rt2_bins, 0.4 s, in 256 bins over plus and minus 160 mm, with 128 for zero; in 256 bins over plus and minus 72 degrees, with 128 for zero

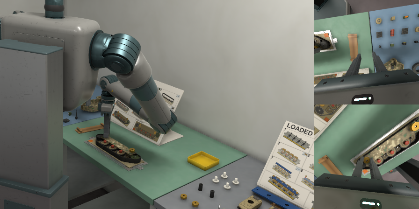R 477 -26 855, 0 1 -100, -97 -26 0, 23. L 646 174 927, 0 0 -100, 48 88 0, 44. Base. Camera -1113 -695 1658, 91 24 -35, 29 -95 8

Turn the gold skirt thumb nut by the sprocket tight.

0 128 128 128 128 127 213 179 128 128 128 128 128 128 167 128 128 128
